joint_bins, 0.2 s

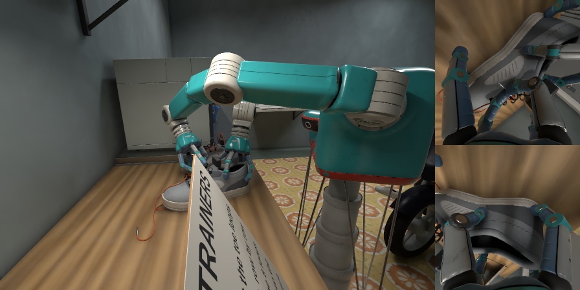R joints 97 4 -85 80 86 -55 -76, 369 195 58, 8 39 -92, -99 14 -3, 84, tips 0 -51 123, 55 0 123, 0 46 123, -58 0 123. L joints 99 29 -115 57 -54 103 -100, 472 235 82, -53 33 -78, -67 -72 15, 0, tips 0 6 111, 82 0 119, 0 -7 110, -80 0 121. Torso joints 457. Base. Camera 207 803 364, 31 -90 -30, -95 -32 -3

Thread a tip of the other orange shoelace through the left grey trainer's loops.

128 128 128 128 128 128 128 140 128 128 128 129 128 129 128 128 128 128 128 128 130 146 137 149 128 108 130 0 128 128 128 126 128 129 128 128 128 128 128 128 128 128 128 128
